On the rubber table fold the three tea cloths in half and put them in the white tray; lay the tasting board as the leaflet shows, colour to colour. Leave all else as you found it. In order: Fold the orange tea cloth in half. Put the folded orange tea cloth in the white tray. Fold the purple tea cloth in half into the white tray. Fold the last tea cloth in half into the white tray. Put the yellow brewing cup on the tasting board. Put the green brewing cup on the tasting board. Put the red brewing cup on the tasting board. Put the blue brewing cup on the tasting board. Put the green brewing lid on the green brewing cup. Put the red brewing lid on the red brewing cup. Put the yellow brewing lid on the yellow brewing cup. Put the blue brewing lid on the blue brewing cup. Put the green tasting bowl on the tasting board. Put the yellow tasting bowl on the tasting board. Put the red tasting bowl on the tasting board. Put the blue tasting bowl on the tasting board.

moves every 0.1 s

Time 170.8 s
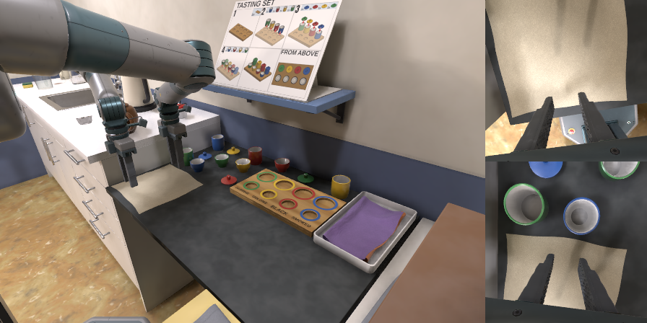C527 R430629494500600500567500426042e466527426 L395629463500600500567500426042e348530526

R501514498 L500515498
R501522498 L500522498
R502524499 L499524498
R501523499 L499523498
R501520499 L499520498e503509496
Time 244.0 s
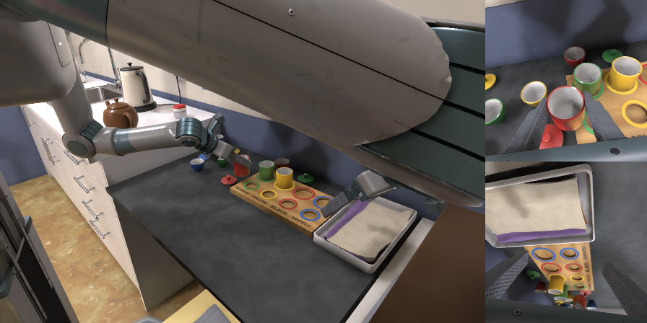C527 R558611394475580554409500458127e530520295 L495621475556566550567500425057e372581453

L526504457
L531503460
L533502461
L535501461499499500500
L535501460e541501470
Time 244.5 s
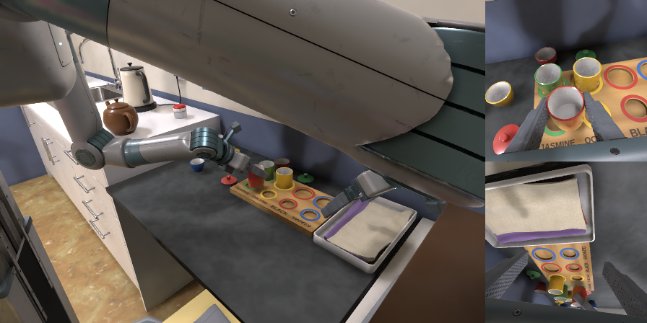C527 R558611394475580554409500458127e530520295 L509622459556566551567500426057e385585439

L535500461e540499472
L534501463e539498474
L536501467e541496475
L540501472e545493478
L544500479500500500500e548491483
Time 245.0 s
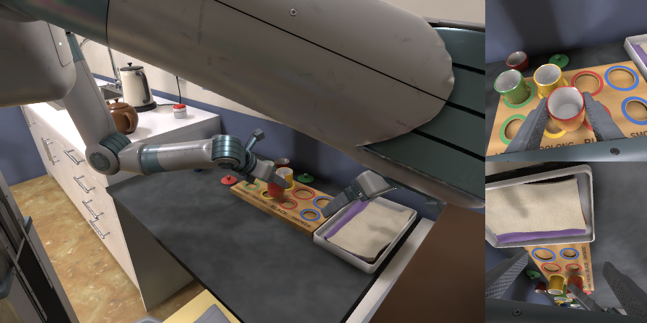C527 R558611394475580554409500458127e530520295 L524623445555566551568500427057e402584428

L545500488e549489488
L541501498500499499500e543489495
L534501505
L526502511
L521502513
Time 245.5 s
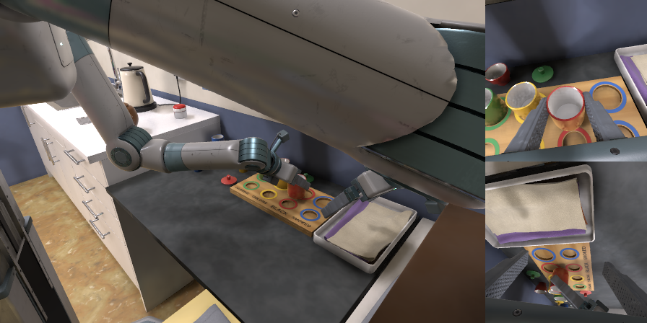C527 R558611394475580554409500458127e530520295 L539624445555566552569500427057e417580426

L517502514
L515502513
L511502511
L508501508
L504500505
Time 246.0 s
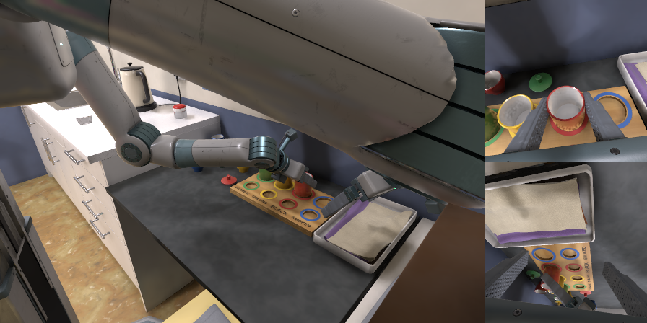C527 R558611394475580554409500458127e530520295 L545626449555566552569500427057e423578428

hold
hold
hold
L500501502
L500503502
L500505502
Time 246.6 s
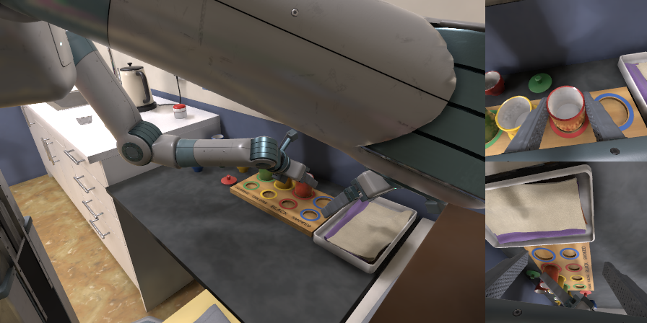C527 R558611394475580554409500458127e530520295 L546627450555566552569500427057e424577429

L499506501
L499505501
L499503501
hold
hold
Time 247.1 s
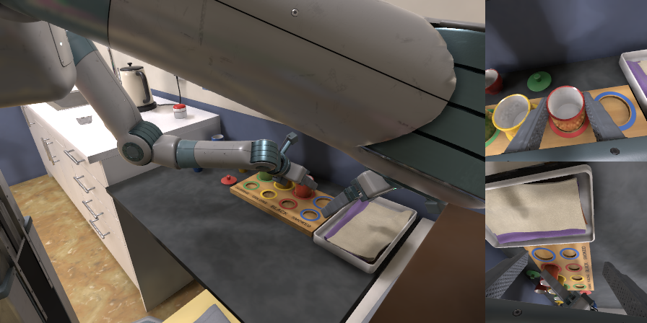C527 R558611394475580554409500458127e530520295 L546628451555565552569500427057e424577429

hold
L499499500500500500510
L498499500500500500509
hold
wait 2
L497496499
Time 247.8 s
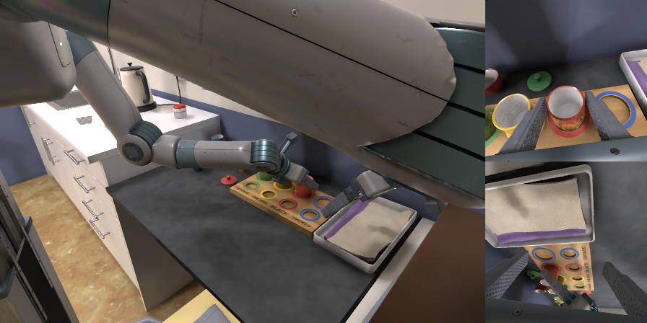C527 R558611394475580554409500458127e530520295 L546628450555566552569500427066e424577429

L495491497
L492485494
L489479491
L486476489e492503498
L484476488
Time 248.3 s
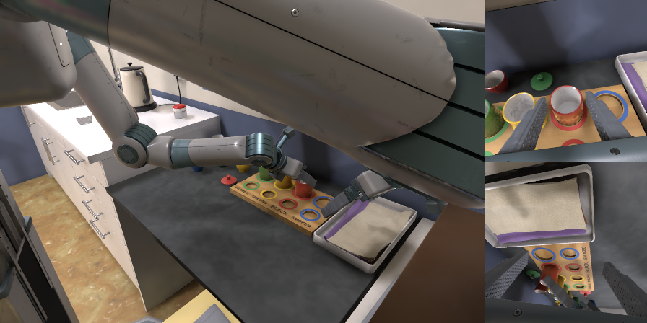C527 R558611394475580554409500458127e530520295 L543623448555566552569500427066e421578427

L480480490500499500500
L474485494500498500500
L465489502500497500500
L456491511500496500500
L448493520500496500500
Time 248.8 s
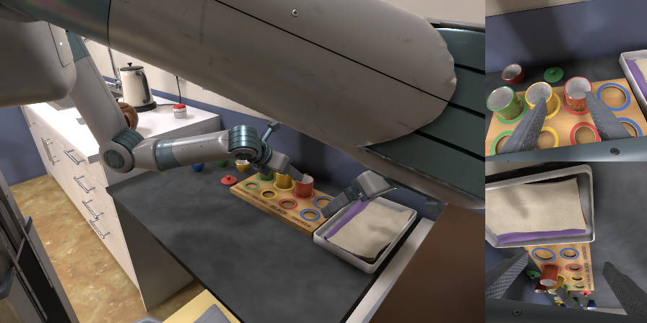C527 R558611394475580554409500458127e530520295 L530617447553566553571500429066e412581426

L443495528500496500500e454510515
L442496534500496500500e452508520
L443497538500496500500e453506523
L448497540500495500500e457503522
L454498541500495501500e463501522
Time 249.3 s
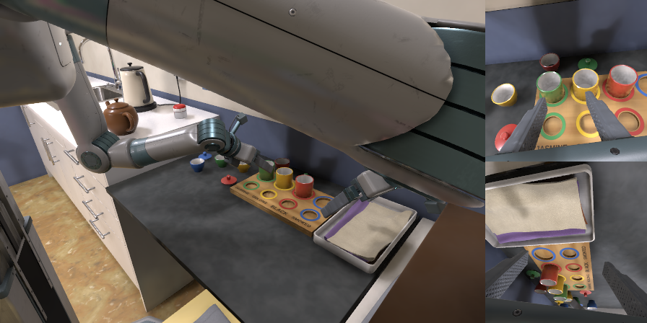C527 R558611394475580554409500458127e530520295 L508615461550566556575499433066e392585434

L459498541500495501500e468500522
L462499542500495500500e471499522
L464499543500495500500e472497523
L465499545500495500500e474496523
L466499546500495500500e475495524
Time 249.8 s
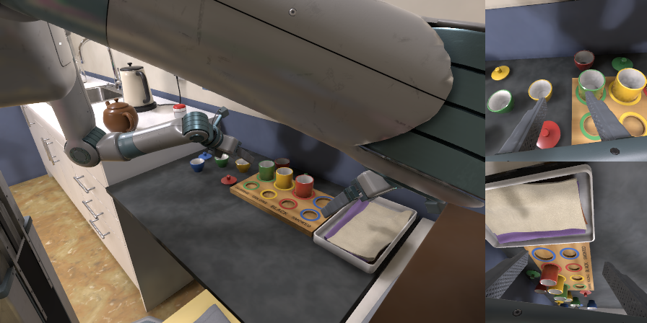C527 R558611394475580554409500458127e530520295 L493615478546567559579500438066e379584443

L467499548500495500500e477494525
L468499548500495500500e478493526
L469499548500495500500e479492526
L470499549500495500500e481491525
L471499549500495501500e482490525
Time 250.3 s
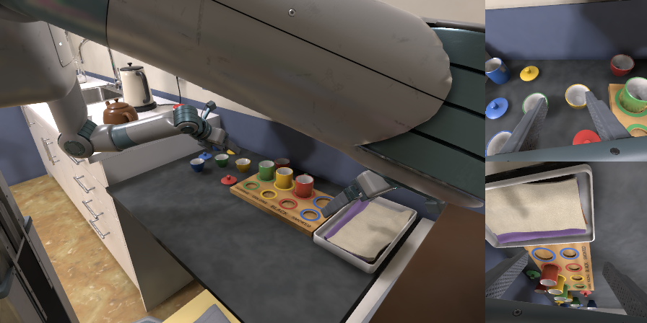C527 R558611394475580554409500458127e530520295 L480615497542567561583500444066e369581453

L472499548500495500500e483490525
L473499548500495500500e484489524
L474500548500495500500e485489524
L476501549500495500500e487488524
L478502550500495501500
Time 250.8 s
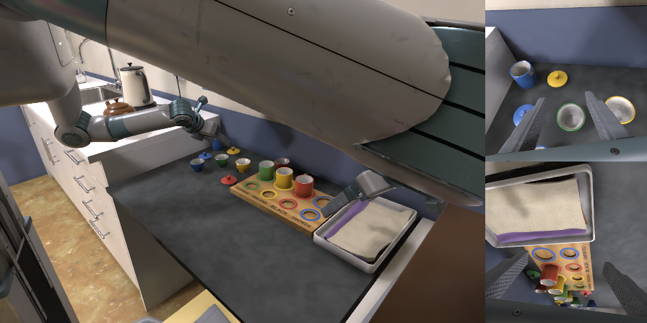C527 R558611394475580554409500458127e530520295 L470616517537567564586500450066e361577463

L480502551499496500500
L483503551499496500500
L485504550500496500500
L487504547500496500500
L489503544500497500500e502490522
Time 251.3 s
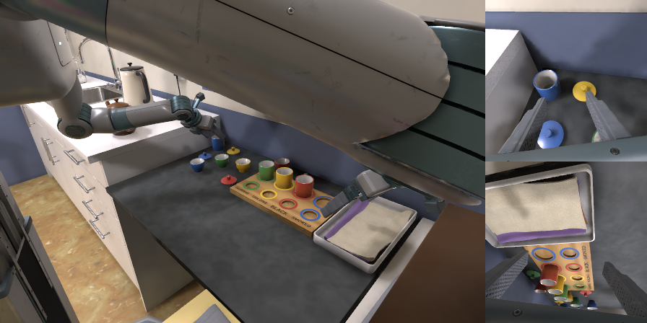C527 R558611395475580554409500458127e530520295 L464617537534568565589500455066e358572472

L491503538500497500500e503491521
L493502534e504492518
L494502528500498500500e506494514
L495501524500498500500
L496501518
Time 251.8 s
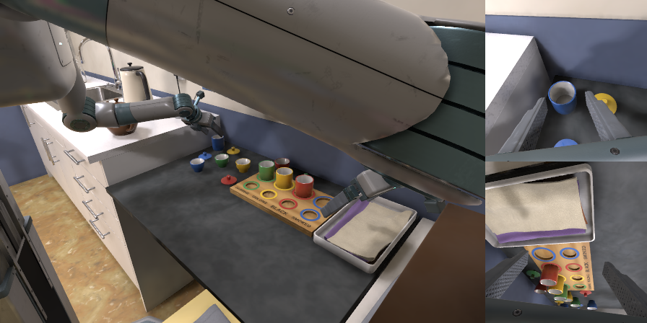C527 R558611395475580554409500458127e530520295 L462619550531568566590500457066e359569478

L497501513
L498500508
hold
hold
hold
hold
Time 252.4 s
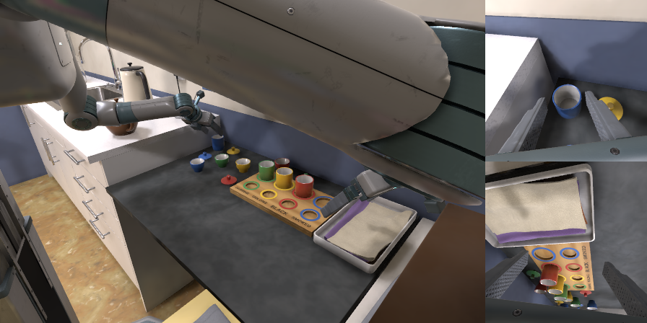C527 R558611395475580554409500458127e530520295 L461619552531568566591500458066e359568480

L501506503500500500510
L503513507
L505520511
L507523513
L506523514
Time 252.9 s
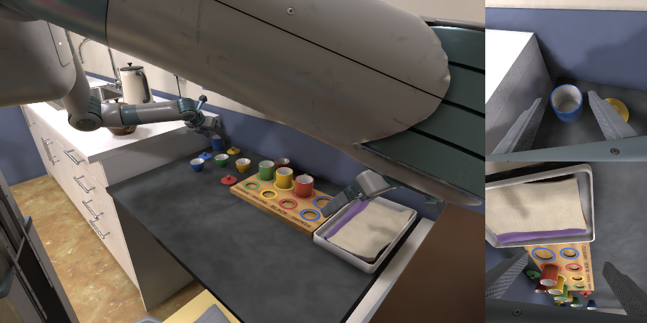C527 R558611395475580554409500458127e530520295 L463626556531568566591500458076e363569480

L505522512
L504516510
L503512507
hold
hold
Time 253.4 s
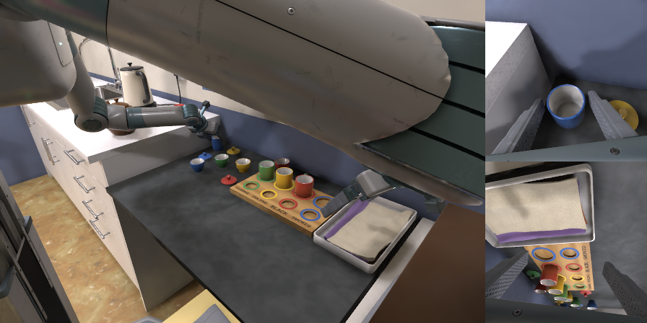C527 R558611395475580554409500458127e530520295 L465632560531568566591500458076e367570480

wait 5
L499499499
hold
hold
L500499499500500500496
hold
hold
L499499499500500500496
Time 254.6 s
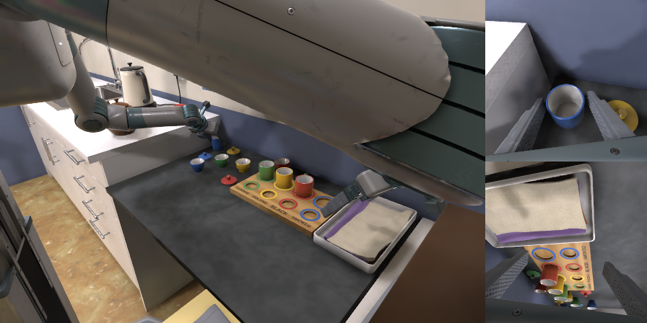C527 R558611395475580554409500458127e530520295 L465632560531568566591500458068e368570480

hold
L499499499500500500496
hold
L499499500500500500496
hold
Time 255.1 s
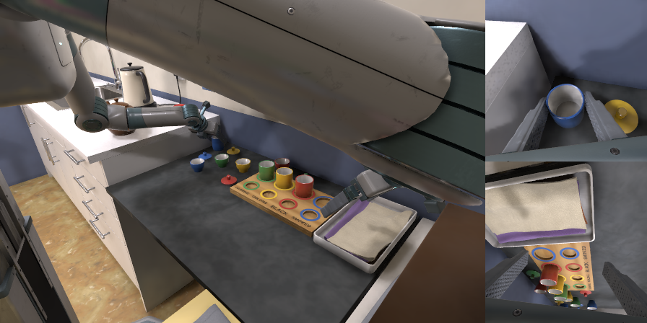C527 R558611395475580554409500458127e530520295 L465632560531568566591500458060e368570480

L499499500500500500496
hold
L499499499500500500496
hold
L499499499500500500496
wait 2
L499493499
L499486499
L499475498e496494508
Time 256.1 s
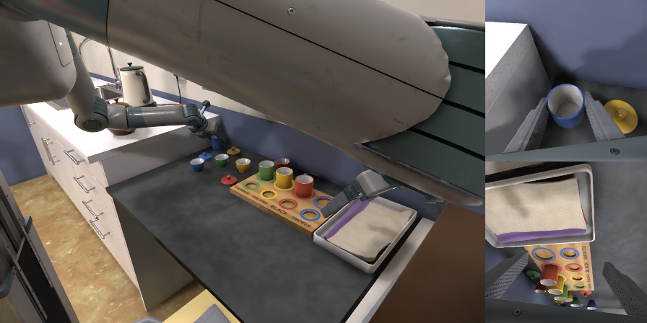C527 R558611395475580554409500458127e530520295 L464631559531569566591500458057e367570480

L499468495e492493509
L498467486501501500500e489494506
L498472476501503500500
L497481463500504500500
L497488452500505500500
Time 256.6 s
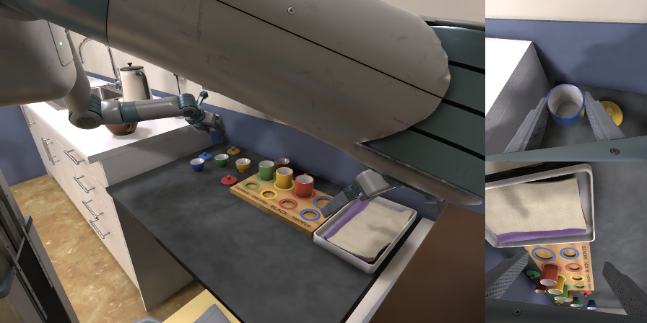C527 R558611395475580554409500458127e530520295 L464620553532568566590500456057e362568481

L499493441500505500500
L501495434500505500500
L504497430500505499500e491514469
L507497429500505499500e495514468
L511498431500505500500e501514469
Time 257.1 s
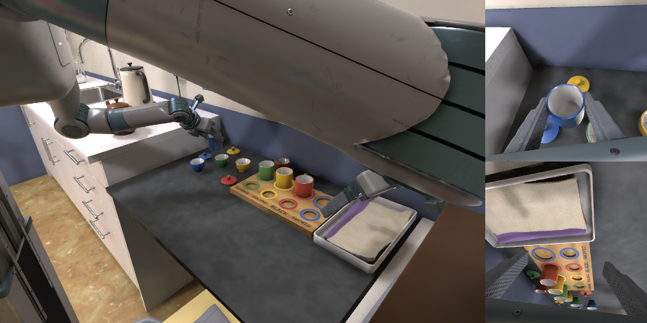C527 R558611394475580554409500458127e530520295 L465618527537568563586500449057e356573470

L516498435500505500500e507514469
L521499439500506500500e513514471
L524500442500506500500e517514472
L527501443500506500500e521514472
L529502444500505500500e524514471
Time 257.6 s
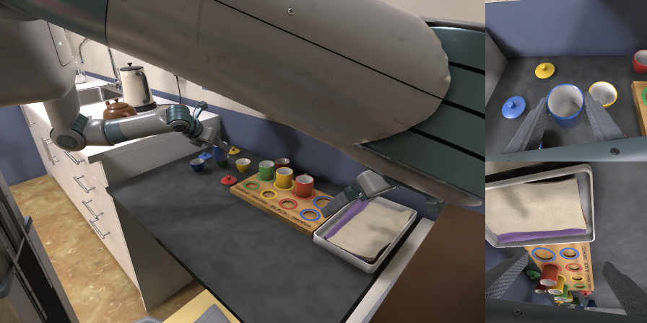C527 R558611394475580554409500458127e530520296 L474618503541568560582500443057e361578458

L532503444500505499500e527513470
L533504444500505499500e529512470
L535504445500506499500
L537504447500506500500
L539503449500506500500
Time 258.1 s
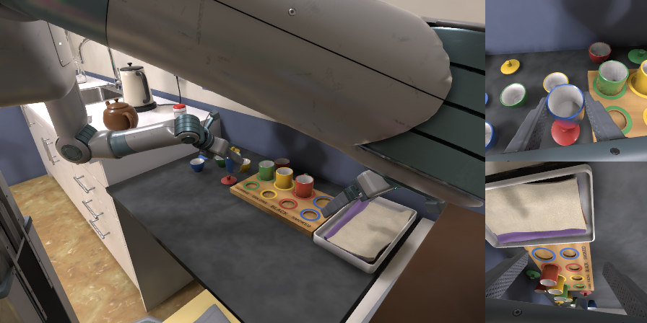C527 R558611394475580554409500458127e530520295 L488620480546568557578500437057e372583445

L541502451499505500500e539506474
L542502451499505500500e540504475
L543501452499505499500e542503475
L543501452500505499500e542501474
L543501452500504500500e543499474
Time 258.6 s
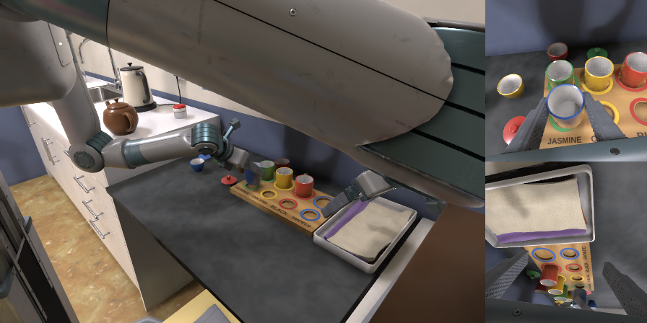C527 R558611394475580554409500458127e530520295 L505622461550568554573500432057e387585435

L544501452500504500500e544497474
L544501453500504500500e544495474
L543501453499505500500e543493475
L543500454499505499500e542491476
L542501456499505499500e543490480
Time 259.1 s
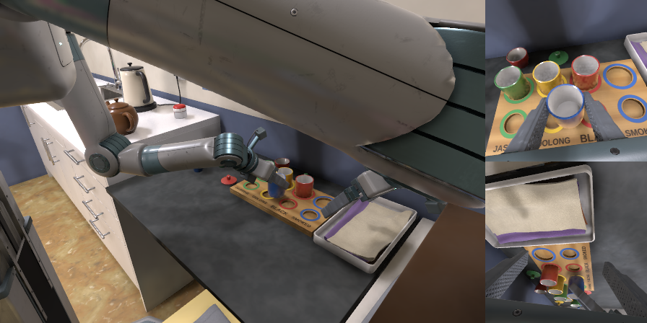C527 R558611394475580554409500458127e530520295 L524623442552568551569500428057e405583424

L543501458e548487494
L548501464500504500500e558483510
L552501472e566477519
L551501485499503500500e563474520
L546501495499503500500e556474520
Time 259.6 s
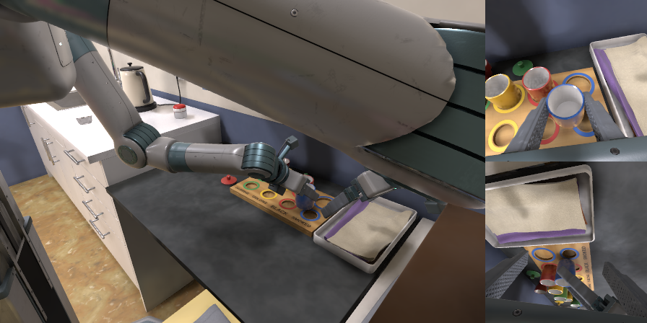C527 R558611394475580554409500458127e530520295 L542624429555568549566500425057e427576426

L537501506e544478516
L529502512e533482512
L523502516e525485508
L519502515e521487505
L514502513
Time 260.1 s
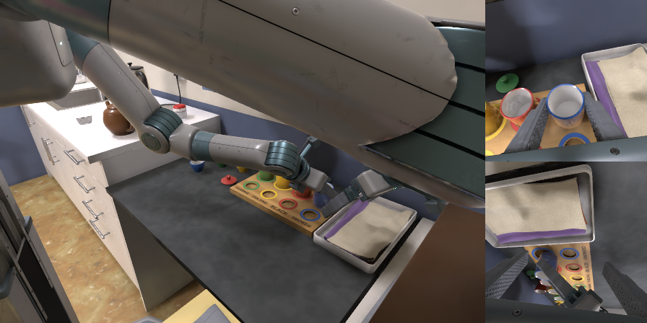C527 R558611394475580554409500458127e530520295 L557625432556568547565500424057e440569431

L511502511
hold
hold
hold
hold
hold
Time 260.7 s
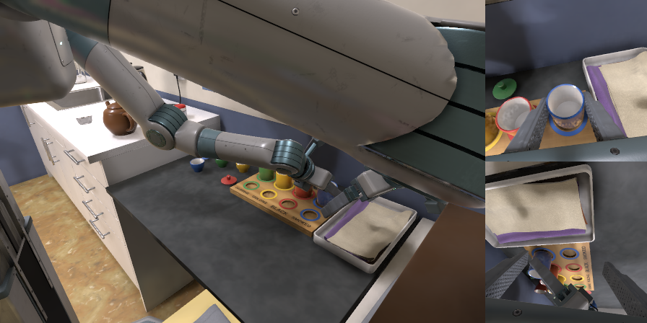C527 R558611394475580554409500458127e530520295 L560626435556568547565500424057e442567431

hold
L499499502
hold
L498498502
L498498501
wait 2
L498501500
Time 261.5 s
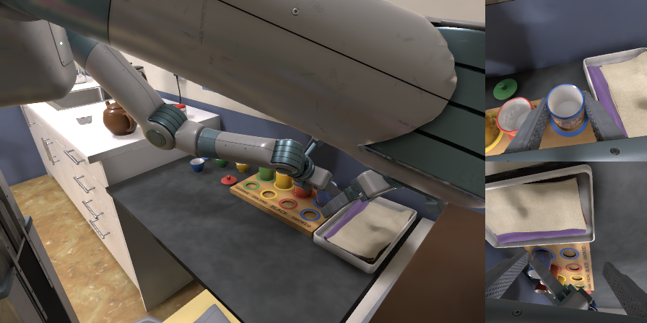C527 R558611394475580554409500458127e530520295 L560626435556568547565500424057e442567432

L497503499
L497505499
L498505499
L499504500
L499503500
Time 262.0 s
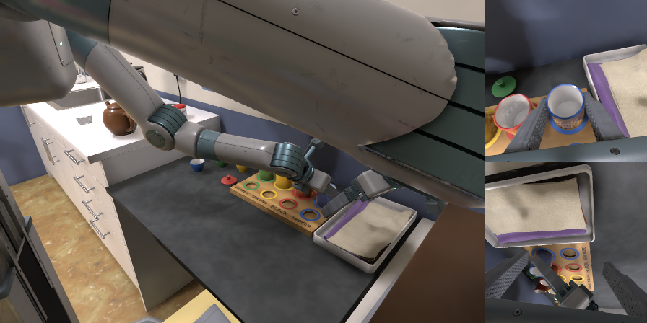C527 R558611394475580554409500458127e530520295 L559628435556568547565500424057e442568431

hold
hold
hold
L498499501500500500510
L498499501500500500509
